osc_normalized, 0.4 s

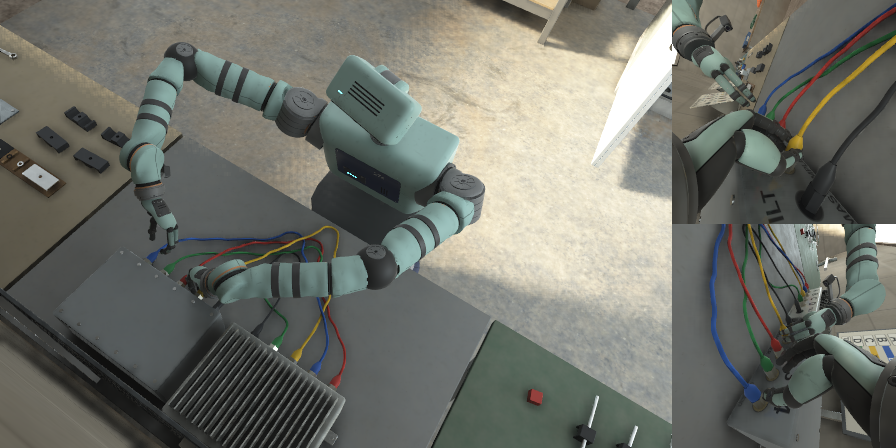R 565 -313 101, 47 -7 -88, 15 99 0, 34, tips 13 16 105, 20 63 105, 5 62 105. L 599 -168 58, 25 -7 -97, 22 98 -1, 11, tips 22 -31 102, 22 -56 107, 5 -53 106. Base. Camera 877 270 1141, -49 -22 -85, -54 84 9

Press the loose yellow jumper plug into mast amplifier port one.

[0.005, 0.001, -0.002, 0.000, 0.000, 0.000, 0.15, 0.000, 0.000, 0.000, 0.000, 0.000, 0.000, 0.000, 0.000, 0.000, -0.048, -0.012, 0.004, 0.007, 0.000, 0.060, 1.00, 0.000, 0.000, 0.000, 0.000, 0.000, 0.000, 0.000, 0.000, 0.000, 0.000, 0.000, 0.000]
